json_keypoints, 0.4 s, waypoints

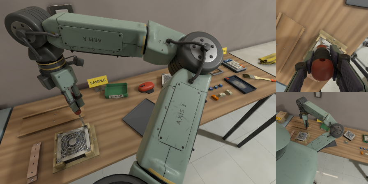R 590 83 202, 0 0 -100, -81 -59 0, 31. Base. Head -20 44. Camera 232 -28 539, 68 -25 -69, -34 -94 0
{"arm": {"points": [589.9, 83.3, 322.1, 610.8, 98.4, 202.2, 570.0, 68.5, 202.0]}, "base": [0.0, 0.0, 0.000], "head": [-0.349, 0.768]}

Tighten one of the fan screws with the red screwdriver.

{"arm": {"points": [589.0, 83.5, 328.0, 609.2, 90.0, 208.1, 569.6, 77.6, 207.9]}, "base": [-0.2, 0.1, 0.000]}
